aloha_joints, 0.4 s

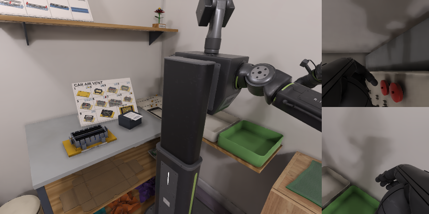R joints -40 68 66 140 106 -72 35, 325 -269 359, -11 51 -85, 98 18 -2, 81, tips 13 -10 103, 18 89 104, 3 90 105, -11 90 102, -24 88 86. L joints 82 3 131 72 -26 9 -117, 441 599 48, -47 44 -77, -69 -73 0, 25, tips 12 -13 104, 13 -65 105, 5 -37 63, -8 -34 56, -18 -32 50. Torso joints 784. Base. Camera -609 -388 578, 64 66 -40, 73 -68 4
[1.426, 0.057, 2.288, 1.260, -0.451, 0.149, -2.034, 0.31, 0.012, -0.013, 0.104, 0.013, -0.065, 0.105, 0.005, -0.037, 0.063, -0.008, -0.034, 0.056, -0.018, -0.032, 0.050, -0.701, 1.180, 1.152, 2.452, 1.852, -1.264, 0.617, 1.00, 0.013, -0.010, 0.103, 0.018, 0.089, 0.104, 0.003, 0.090, 0.105, -0.011, 0.090, 0.102, -0.024, 0.088, 0.086, 0.784, 0.000, 0.000, 0.000]

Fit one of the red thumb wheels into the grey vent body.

[1.359, 0.064, 2.299, 1.175, -0.436, 0.189, -2.007, 0.31, 0.012, -0.013, 0.104, 0.013, -0.065, 0.105, 0.005, -0.036, 0.063, -0.008, -0.034, 0.055, -0.018, -0.032, 0.050, -0.701, 1.180, 1.153, 2.452, 1.852, -1.265, 0.617, 1.00, 0.013, -0.010, 0.103, 0.018, 0.089, 0.104, 0.003, 0.089, 0.105, -0.011, 0.090, 0.102, -0.024, 0.088, 0.086, 0.784, 0.000, 0.000, 0.000]
